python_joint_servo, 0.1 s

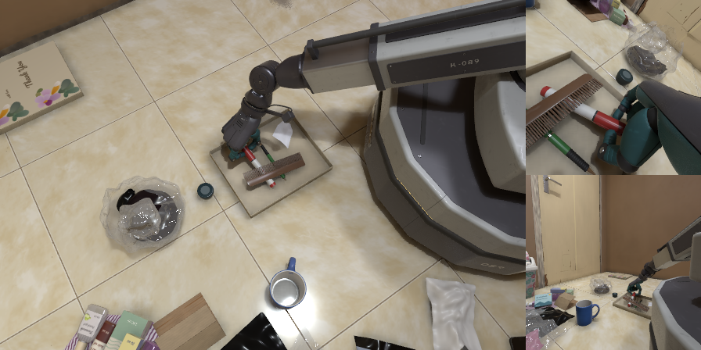R joints -3 63 119 38 -50 -71, 613 122 33, -11 0 -99, 60 80 -6, 1, tips 18 30 104, 19 60 104, 7 32 75, -8 29 69, -16 30 60. Torso joints 14. Camera 486 564 946, 7 -39 -92, -98 -21 2
arm.servo_j([-0.044, 1.091, 0.119, 0.665, -0.872, -1.231])
arm.gripper.move(0.001)
arm.move_thumb(0.018, 0.030, 0.104)
arm.move_index(0.019, 0.060, 0.104)
arm.move_middle(0.007, 0.032, 0.075)
arm.move_ring(-0.008, 0.029, 0.069)
arm.move_little(-0.016, 0.030, 0.060)
torso.move(0.014)

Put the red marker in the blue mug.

arm.servo_j([-0.066, 1.106, 0.098, 0.601, -0.760, -1.240])
arm.gripper.move(0.000)
arm.move_thumb(0.017, 0.033, 0.102)
arm.move_index(0.020, 0.051, 0.099)
arm.move_middle(0.007, 0.032, 0.071)
arm.move_ring(-0.008, 0.028, 0.065)
arm.move_little(-0.016, 0.030, 0.058)
